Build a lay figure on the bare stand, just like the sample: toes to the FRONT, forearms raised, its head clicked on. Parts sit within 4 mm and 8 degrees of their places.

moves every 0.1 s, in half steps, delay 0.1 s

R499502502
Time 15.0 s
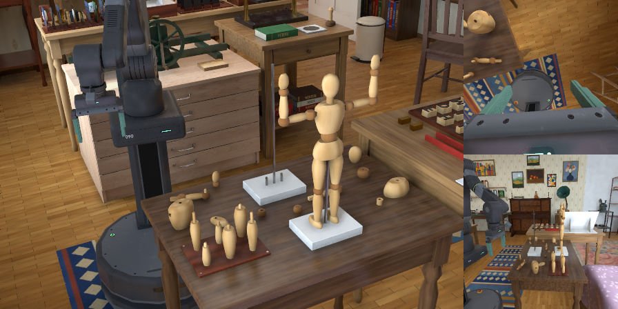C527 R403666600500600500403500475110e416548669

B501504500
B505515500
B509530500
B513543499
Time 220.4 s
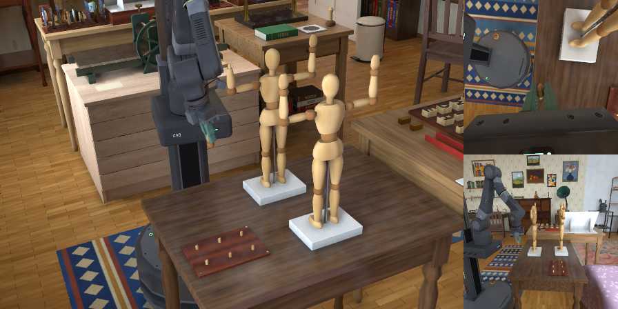C527 R478681627522597514557499418012e466548670

R494376490502504501500
R496376486502504501500
R499376483500504500500
R502378480500504500500
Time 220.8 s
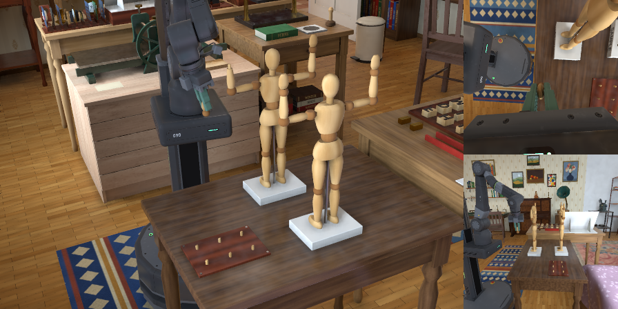C527 R477653624522597514554500416012e460541690

R505378474502506499500
R508380471502506499500
R516384467500504500500
R525388461500506500500
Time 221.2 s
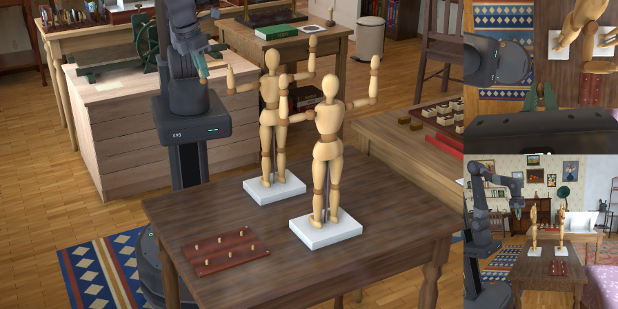C527 R477627619522597513550500414012e458540699

R540406455501508498500
R551430452501508498500
R564468451501508498500
R567500454501506498500
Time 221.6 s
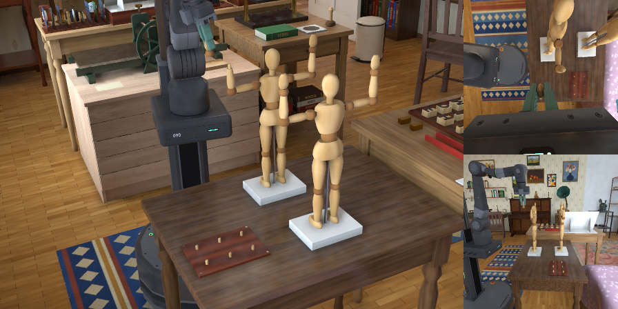C527 R485606610523597512546500411012e460541695

R552522469500504500500
R532528484500504500500
R512518495
hold
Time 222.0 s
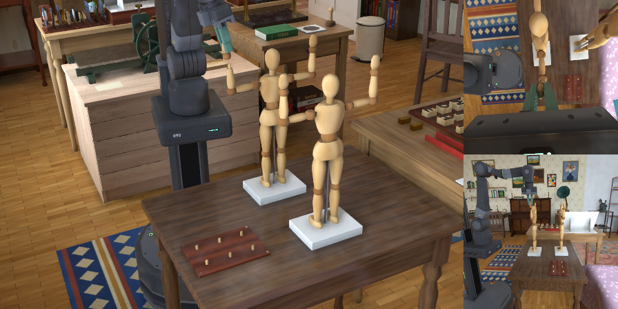C527 R495608603523597511542501409012e464542687

hold
R499502502500500500490
R501506502500498500500
R501510502
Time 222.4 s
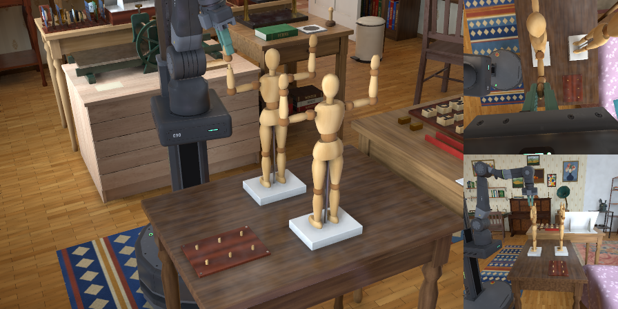C527 R496609603524597511542500409012e464542687

R501510502
R499510502
R499512502
R499512502
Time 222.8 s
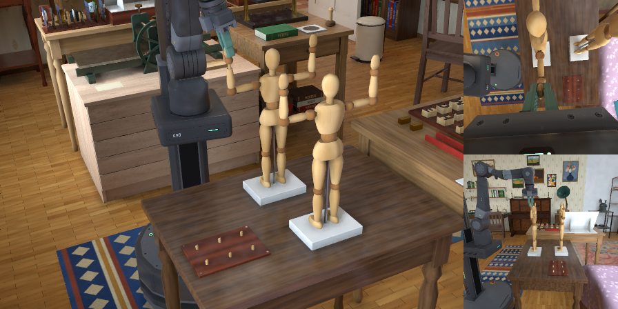C527 R496611603523597512543500410012e464542687

R499510502
R499510502
R499512502
R499510502
